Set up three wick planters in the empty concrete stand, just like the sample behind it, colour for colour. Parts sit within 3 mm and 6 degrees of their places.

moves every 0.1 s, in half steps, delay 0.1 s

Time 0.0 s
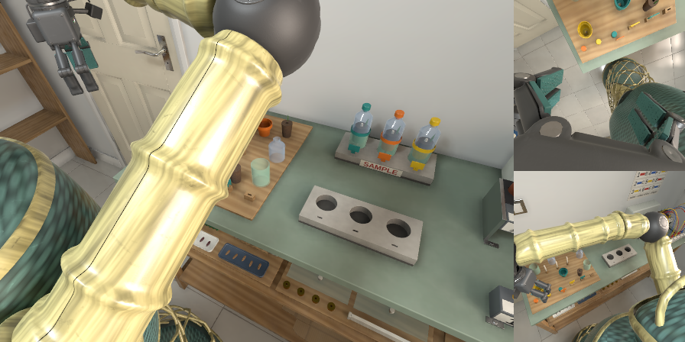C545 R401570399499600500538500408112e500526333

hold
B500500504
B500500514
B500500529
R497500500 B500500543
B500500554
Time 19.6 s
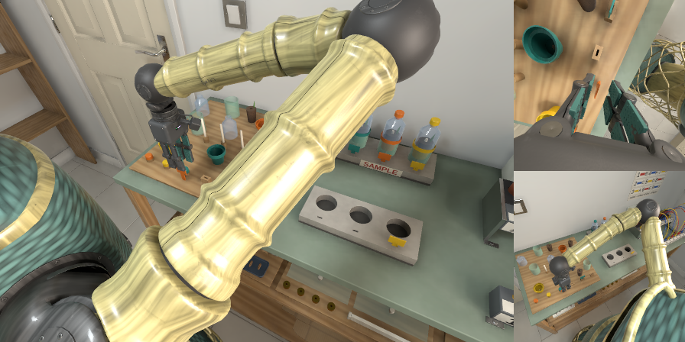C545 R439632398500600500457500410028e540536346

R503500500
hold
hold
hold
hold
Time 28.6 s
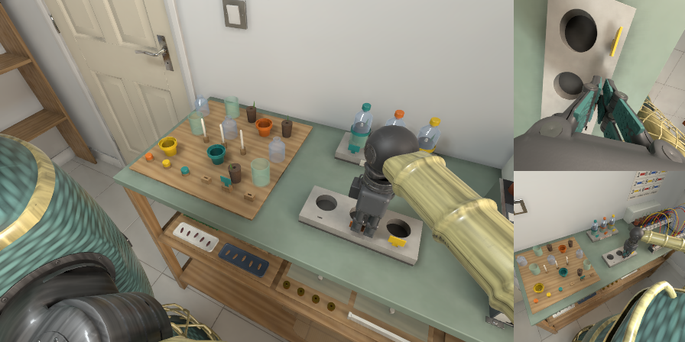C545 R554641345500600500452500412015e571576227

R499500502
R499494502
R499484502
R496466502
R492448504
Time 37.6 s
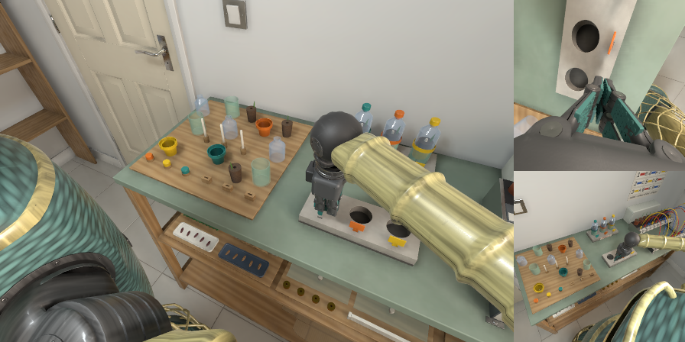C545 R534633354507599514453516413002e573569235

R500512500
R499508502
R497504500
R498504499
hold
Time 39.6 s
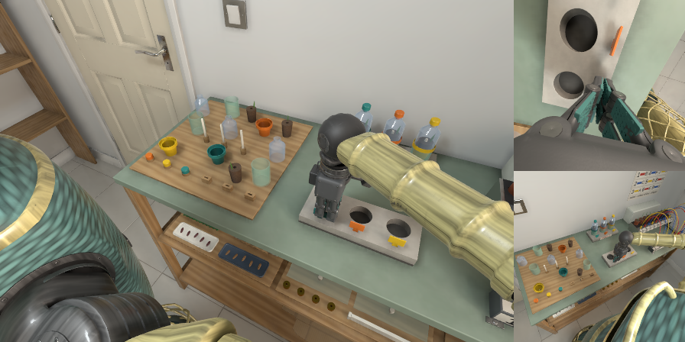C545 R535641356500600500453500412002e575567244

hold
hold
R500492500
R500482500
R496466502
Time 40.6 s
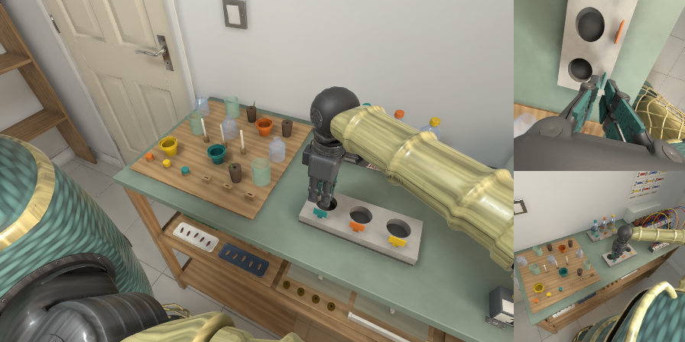C545 R529629361500600500452500412012e574562248

R421494576500500500540
R418498579502500501535e491462619
R417498581502500501517e486470623
R417498581
R422498574
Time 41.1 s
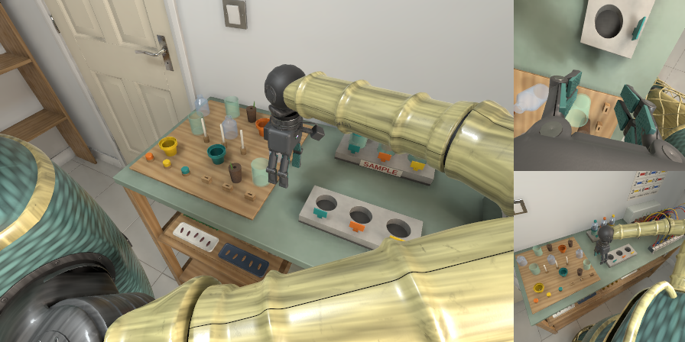C545 R511628380500600500452500412068e572550279

R435496564
R451498548
R468500531
R483500517
hold
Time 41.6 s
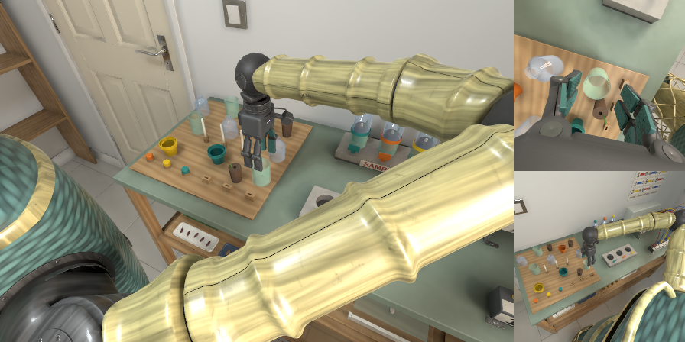C545 R495628395500600500452500412068e566544302

hold
hold
hold
hold
hold
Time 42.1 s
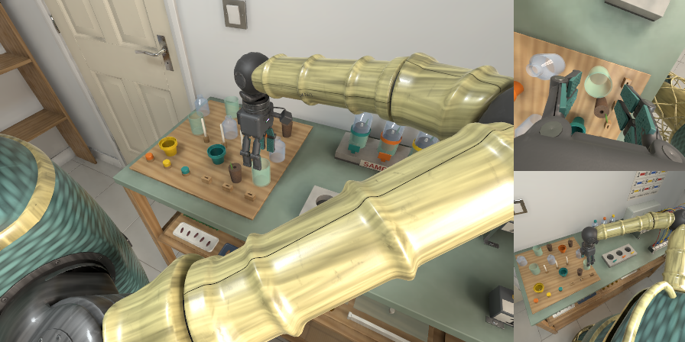C545 R494628396500600500452500412068e566544303

R502510501
R503522502
R500538503
R499546502
R500538500
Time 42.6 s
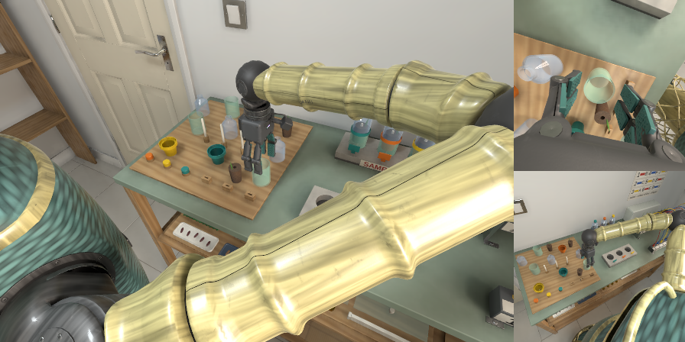C545 R495632396500600500452500412068e566546304

R500524500
R498512499
hold
hold
R500500500500500500480
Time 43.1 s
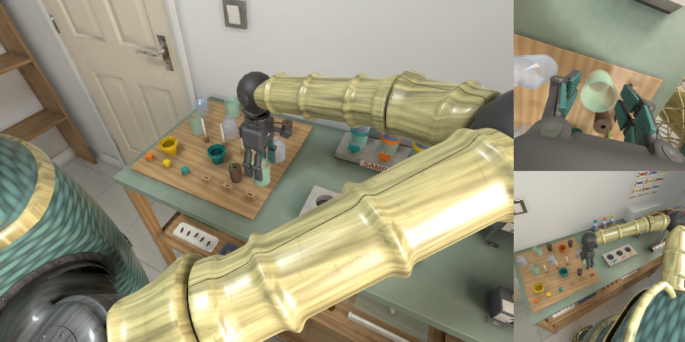C545 R495638396500600500452500412068e567548306

hold
hold
hold
hold
hold
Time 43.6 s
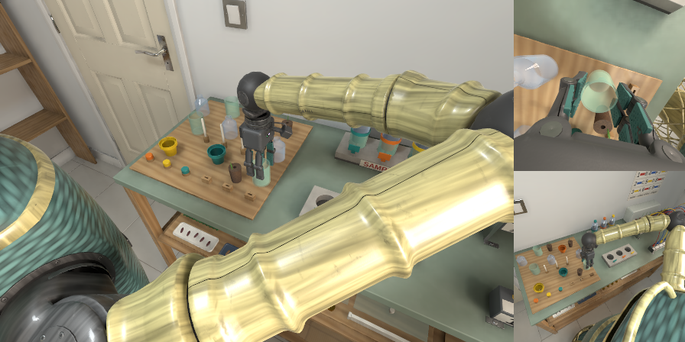C545 R495638396500600500452500412051e567548306

R504492498e503504492
R512484494e506502482
R529474484e510498463
R543466474e512496445
R561468463e518504424
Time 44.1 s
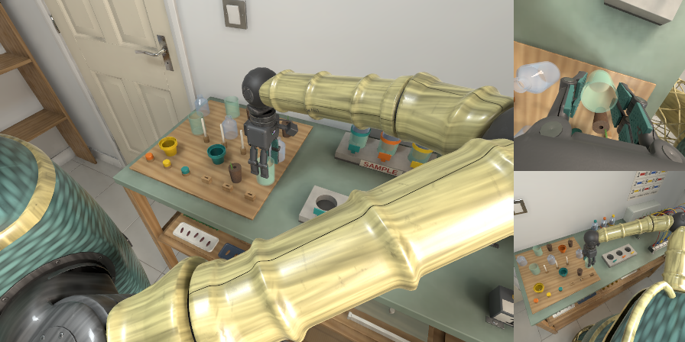C545 R499634394500600500452500412051e568548301

R577474454e520512411
R588480450e520518404
R589486448e517522404
R589492448e513526406
R592494448e508528410
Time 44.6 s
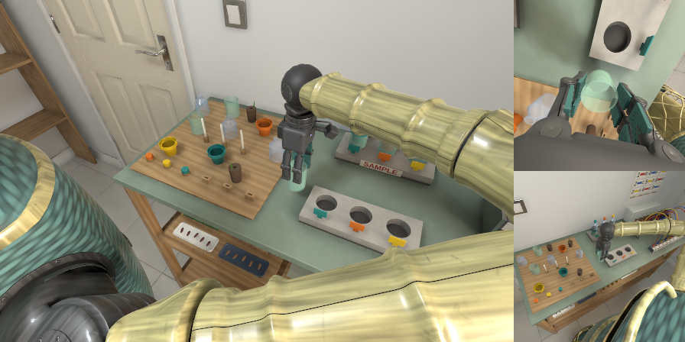C545 R521629381499600501452500412051e573552277

R592496448e505530410
R592500448e503534414
R592500448e499534418
R592498448e497532422
R590498446e494532429
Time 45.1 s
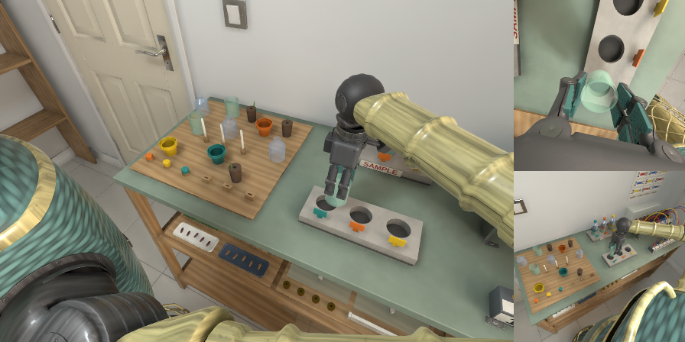C545 R546628367499600501452500412051e575561252

R591500449e493532431
R591502449e491532437
R587500451e491530444
R575502458
R561504467
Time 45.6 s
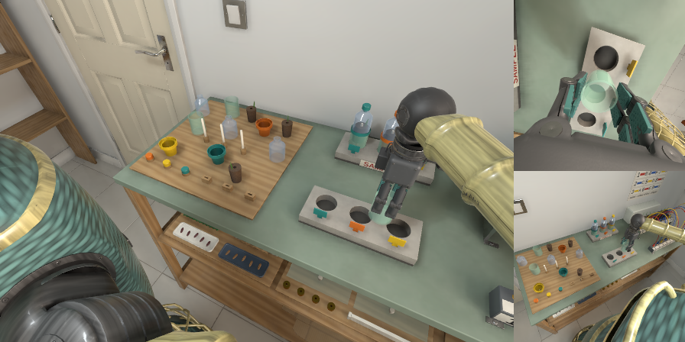C545 R567629354499600501453500412051e573570234

R541504478
R524504487
R510502493
hold
hold
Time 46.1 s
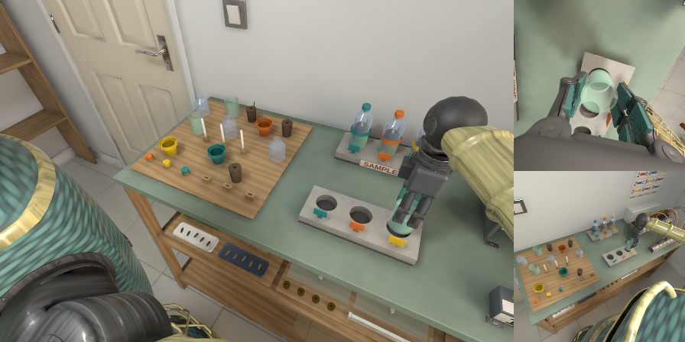C545 R578630348500600500452500412051e571573228

R499498502
hold
R499498502
hold
R498496503
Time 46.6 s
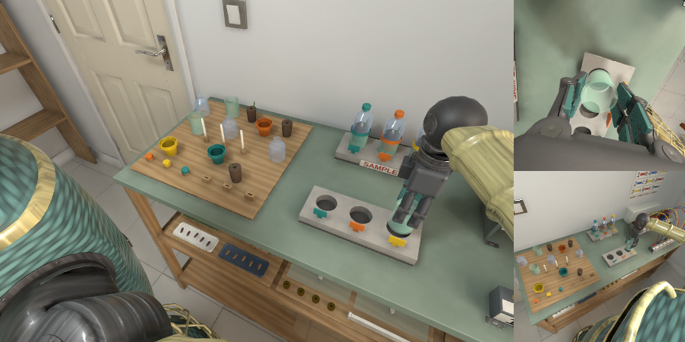C545 R578630348500600500452500412051e571573228

hold
R497498500
hold
hold
hold
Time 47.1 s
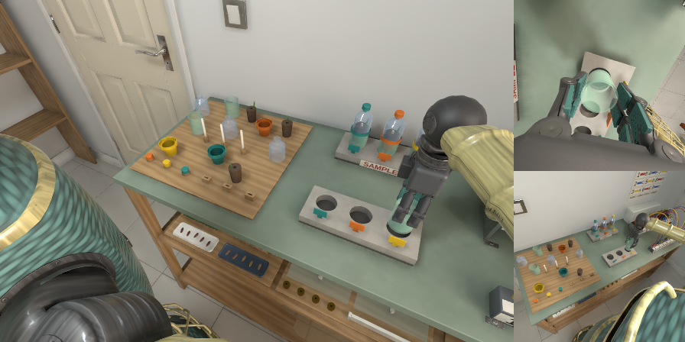C545 R577630348500600500452500412051e571573228

hold
hold
hold
R499506502
R499512502
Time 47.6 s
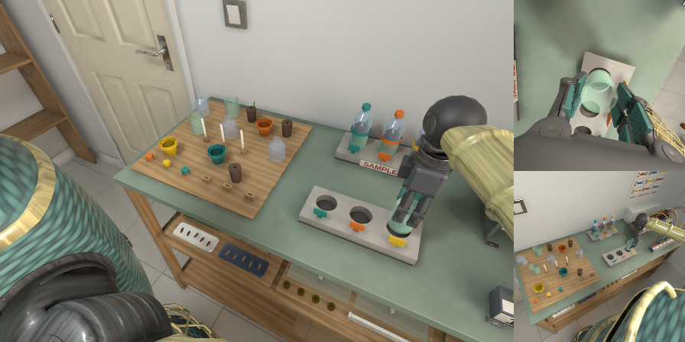C545 R577630348500600500452500412051e571573228

R500514500
R500514500
R499514502
R499514502
R497518500
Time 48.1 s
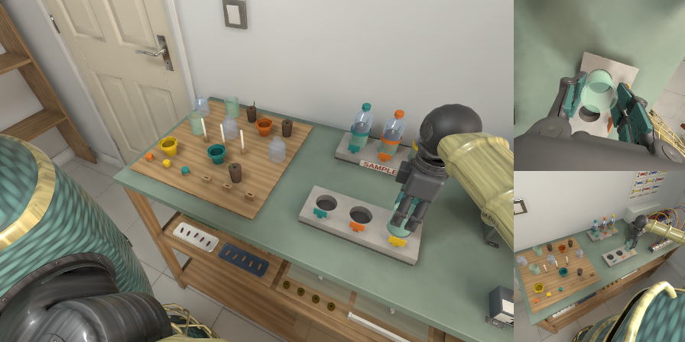C545 R578634348500600500452500412051e571574228

R498520499
R498518499
R497512500
hold
hold
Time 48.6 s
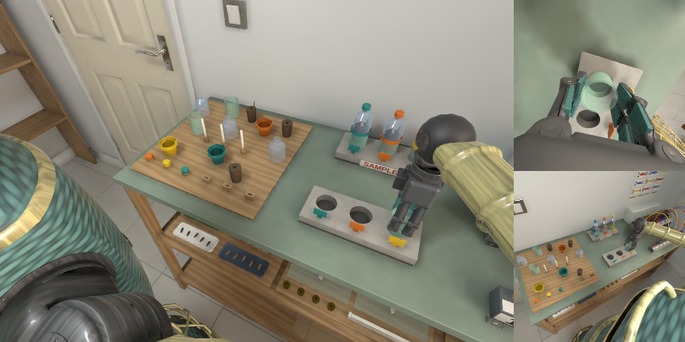C545 R577639348500600500452500412051e572575228

hold
R499500502500500500510
hold
hold
hold
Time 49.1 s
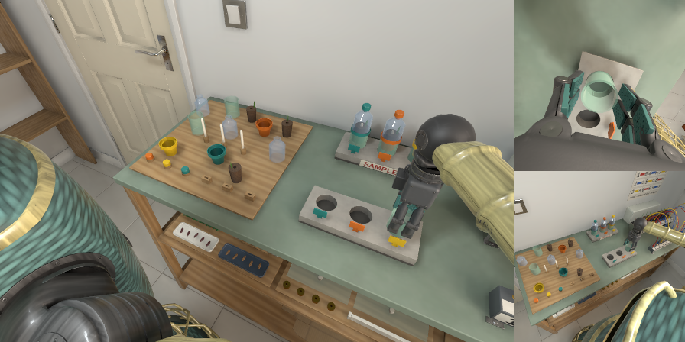C545 R577639348500600500452500412062e572575228

R500492500
R500482500
R497466500
R495446504
R487440515
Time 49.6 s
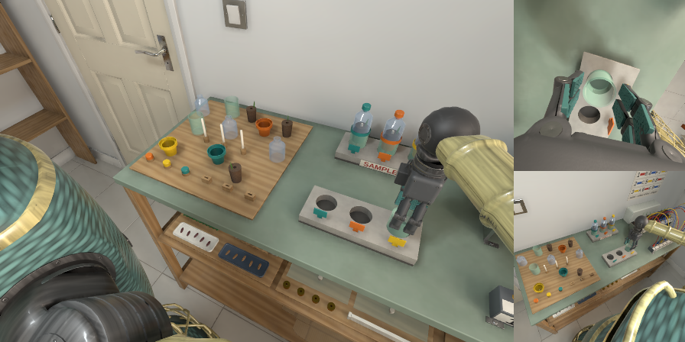C545 R577635348500600501452500412062e571574228

R474450533
R457468553
R444484571e512464575
R433496583e513466588
R430502588e510464596
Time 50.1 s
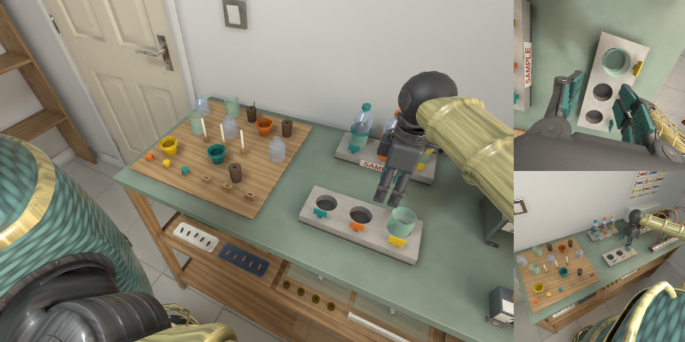C545 R567624361500600500452500412062e573566239

R427500588e506460595
R426500590e502464600
R428500591500500500503e499468605
R428500591e495472603
R426500590
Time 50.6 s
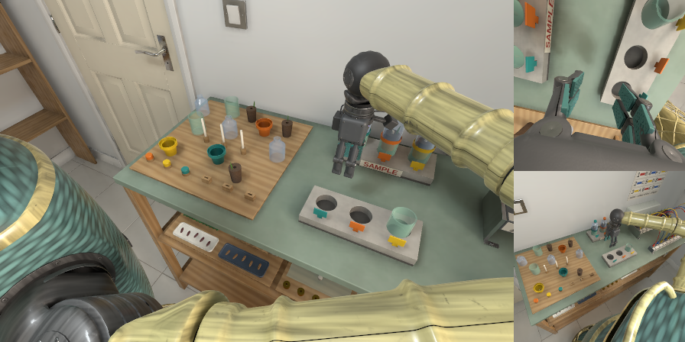C545 R548625385500600499452499412065e575556266

R429500589
R429500589
R429500589
R429500589
R429498589503500500503
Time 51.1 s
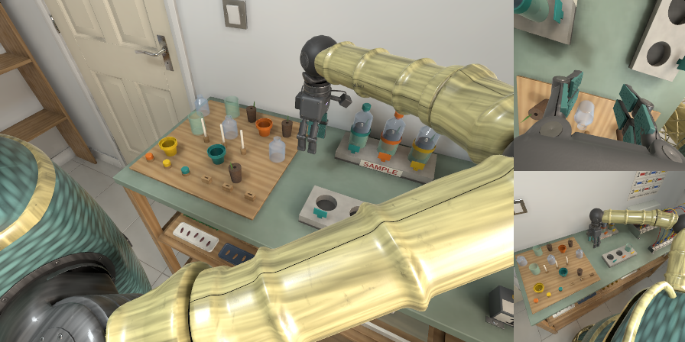C545 R531625407500600499452499412065e570549295

R427500588e465494600
R427500588e463500599
R429500589
R430500590
R428502591
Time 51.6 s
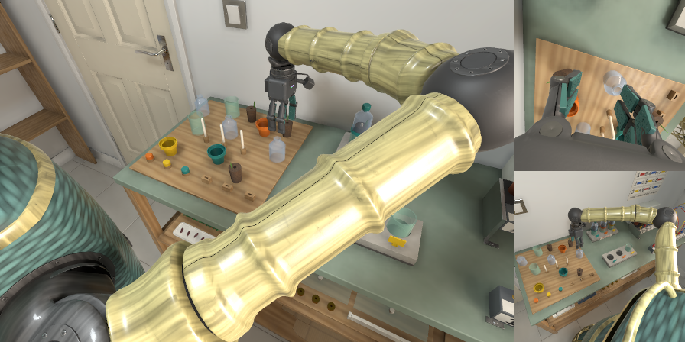C545 R512625430500600499452499412068e560547323

R428500591
R429500589
R430500588
R430500588
R429500589
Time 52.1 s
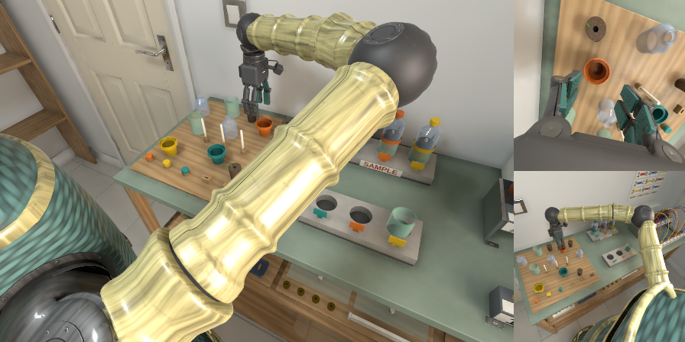C545 R491625457500600499452499412068e544547348

R429502589
R430504590
R436506582
R445510569
R460508552
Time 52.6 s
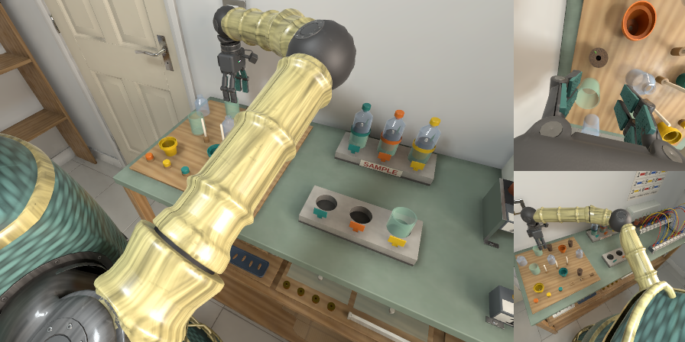C545 R473626480500600499452499412068e524552370

R476506534
R487504518
R495502507
hold
hold
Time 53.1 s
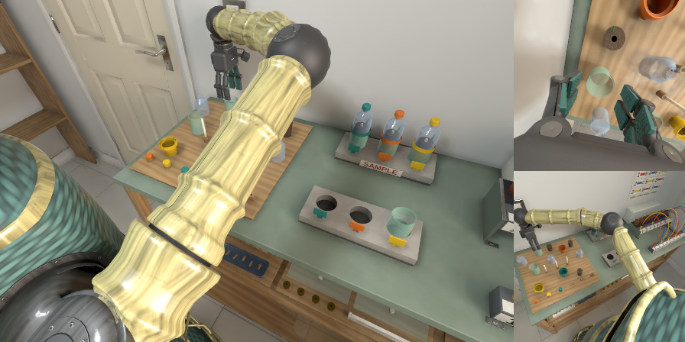C545 R468628486500600500452500412068e515555377

hold
hold
hold
R501500498
hold
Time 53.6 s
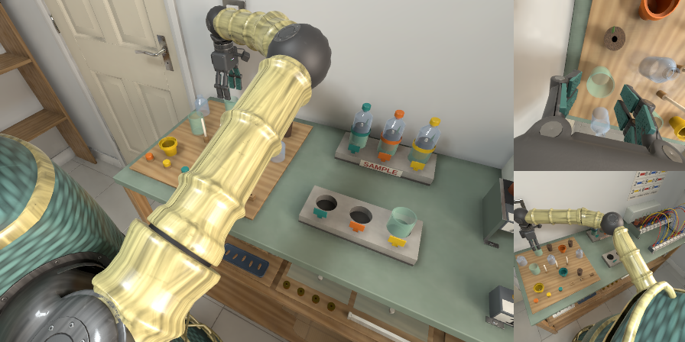C545 R468628486500600500452500412068e515555377

hold
hold
hold
hold
hold
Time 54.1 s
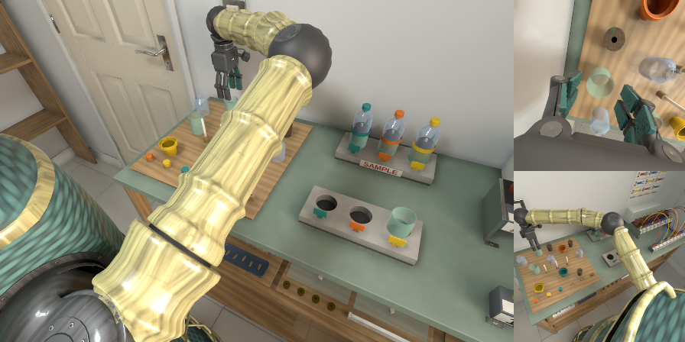C545 R468628486500600500452500412068e515555377

R500510497
R500522497
R500538497
R500544500
R500538500
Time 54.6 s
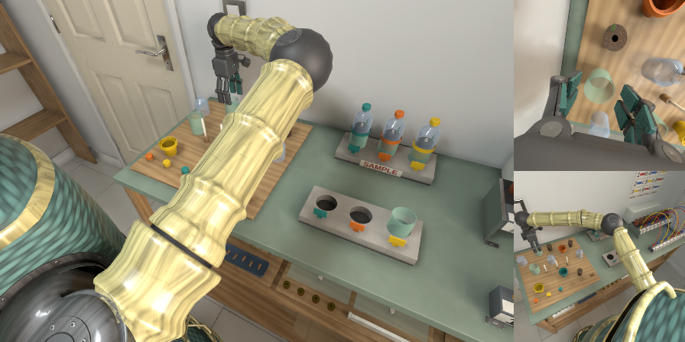C545 R468634486500600500452500412068e516557377

R498526499
R498512499
hold
hold
R500498500500500500480
